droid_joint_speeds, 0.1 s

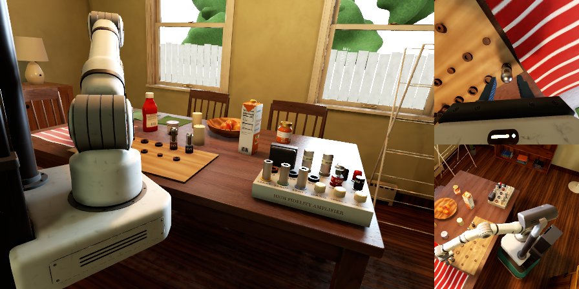R joints -67 55 61 0 64 73, 335 642 108, 0 0 -100, 11 99 0, 45. Torso joints 437. Base. Camera -117 -536 400, 65 69 -32, 74 -67 6

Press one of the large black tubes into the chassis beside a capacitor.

[0.00, 0.12, 0.07, 0.00, -0.19, 0.00, 0.59, 0.000, 0.000, 0.000, 0.00]
